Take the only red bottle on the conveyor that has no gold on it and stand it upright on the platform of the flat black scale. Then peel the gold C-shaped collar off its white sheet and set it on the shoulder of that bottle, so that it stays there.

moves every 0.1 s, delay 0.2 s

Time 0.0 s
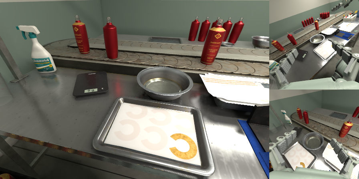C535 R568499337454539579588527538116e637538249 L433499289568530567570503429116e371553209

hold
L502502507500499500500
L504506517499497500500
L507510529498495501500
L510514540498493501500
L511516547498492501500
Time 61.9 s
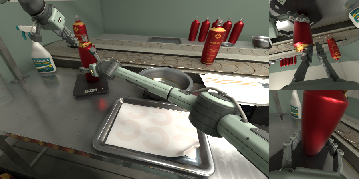C535 R441577403439531573577500564079e544557304 L429544399515574566402502520013e376518288

hold
hold
hold
L500500500
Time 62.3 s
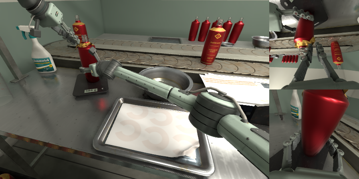C535 R441577403439531573577500564079e544557304 L429543401525577559403516520013e378517291

hold
hold
hold
hold
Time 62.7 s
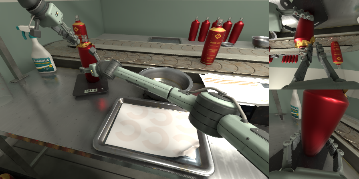C535 R441577403439531573577500564079e544557304 L429543401525577559403516520013e378517291

hold
L499501498497499493500
L498502496494499486503
L497502496492499483500
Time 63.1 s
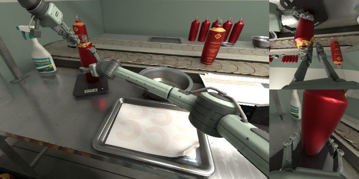C535 R441577403439531573577500564079e544557304 L429543401526577559404517520013e377517290

L498501496492500483504
L497501495493500483500
L497502495494500483500
L497503495494500483500
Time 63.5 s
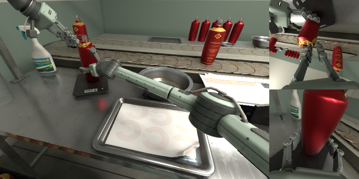C535 R441577403439531573577500564079e544557304 L428544399542575552410540516017e377520289

L497502496494500483500
L497502496494501483500
L498502495494501483503
L499503495494501483500
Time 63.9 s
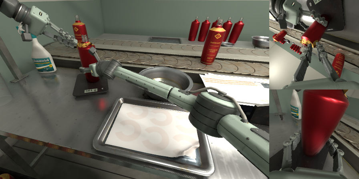C535 R441577403439531573577500564079e544557304 L427544397563564545425566511017e375524287

L500504496495501483500
L501505497496501484500e498517500
Re500500500 L501505497497501485500e500526501
Re500500500 L501505497497501485500e501529502
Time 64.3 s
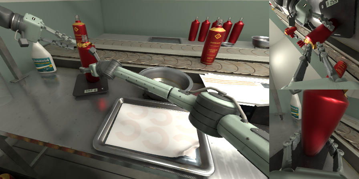C535 R441577403439531573577500564079e544557304 L427546395577551540443582507020e374527287

L502505497497502485500e503528503
L502505497497502485500e504529503
L501505496497502484500e505532501
L502506496497502482500e507535501
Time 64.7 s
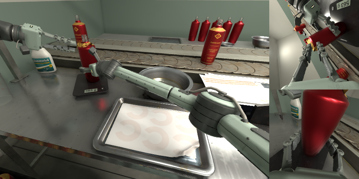C535 R441577403439531573577500564079e544557304 L427547393587533536463593504020e374539287

L502506496498501482500e507534500
L501506496498501484500e508532499
L500503498499501491500
hold
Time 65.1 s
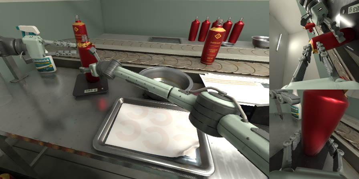C535 R441577403439531573577500564079e544557304 L428550392594511533488599501020e377553287

hold
hold
L501500504500500499500
L501499508
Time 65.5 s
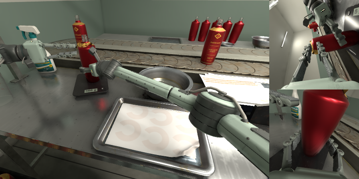C535 R441577403439531573577500564079e544557304 L428551391595503532496600500020e378558287

L501499510
L500498510
L499498509
L499497509
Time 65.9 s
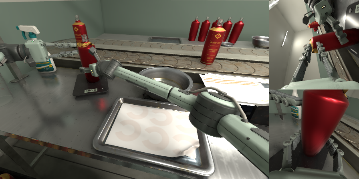C535 R441577403439531573577500564079e544557304 L428550395595502532497600500020e381559292

L499496509500500502500
L499495508
L499493507500500503500
R500500500501500499500 L499492507501500503500
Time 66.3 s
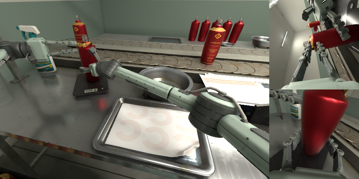C535 R441577403439531573577501564079e544557304 L428549398595504531495600500020e384557296

L499491506501500503500
L500492505501500504500
L500494503
hold
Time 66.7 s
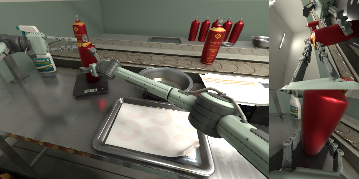C535 R441577403440531574577500563079e544558304 L427546401595508531491600501020e386555299

hold
hold
L502498503500500501500
L504495507500500503500
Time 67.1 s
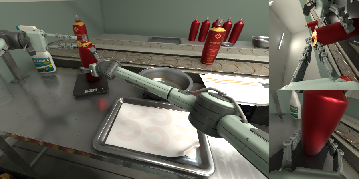C535 R441577403439531573577500564079e544557304 L427544401595510531489599501020e386553300

L506495509500500504500
L507497508500499503500
L508498508499499502500
L507498508499499502500
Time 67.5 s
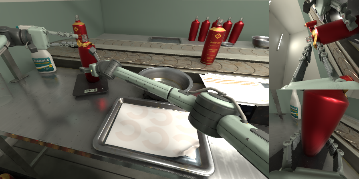C535 R441577403439531573577500564079e544558304 L428543404594513531486599501020e389551303

L507498508500498503500
L507498508500498503500
L507499509499499502500
L507500509
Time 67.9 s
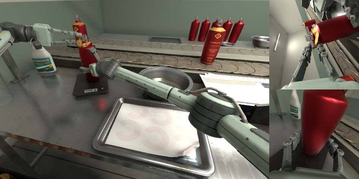C535 R441577403440531573577500564079e544557304 L432542407593517533482598500020e391550306

L507500508500499501500
L507501508
L506502508
L506503508
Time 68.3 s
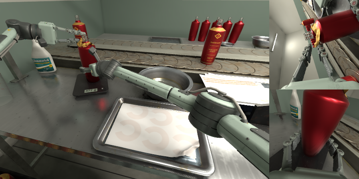C535 R441577403439531573577500564079e544557304 L435542411592519533480598499020e394548309

L504502505
hold
L499500500
hold
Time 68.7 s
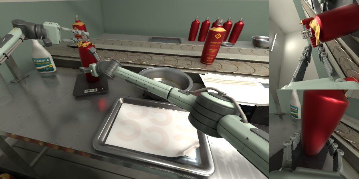C535 R441577403439531573577500564079e544557304 L437543414592520534479598499020e397547312

hold
hold
L500500500
hold
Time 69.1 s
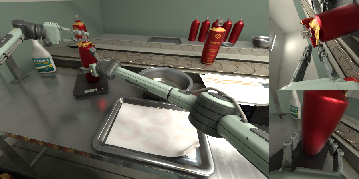C535 R441577403439531573577500564079e544557304 L437543414592520534479598499020e397547312

hold
L498500507499500501500
L496499513499498503500
L495493509497495508500
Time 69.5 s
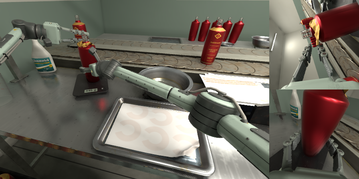C535 R441577403439531573577500564079e544557304 L437543414592520534479598499020e397547312

L491489501495492512500
L490487495493491513500
L492491494490492512480
R500500500 L494493493489492512500
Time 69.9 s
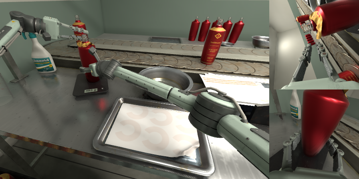C535 R441577403439531573577500564079e544557304 L434540418587531539469595493020e398542313

L495495493488492511500
L495495493488492509500
L495496493487492508500
L495496493486492507500
